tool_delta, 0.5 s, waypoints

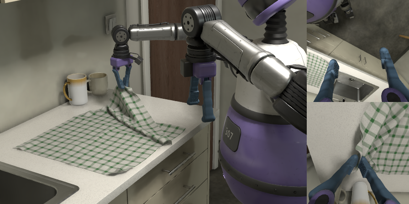R -139 650 1946, 1 100 -1, -70 0 -71, 2. L 101 435 1116, 0 100 0, 23 0 -97, 100. Camera 763, -1 35 94, 100 2 0

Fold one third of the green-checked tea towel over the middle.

R474617481500499531501 L500500500
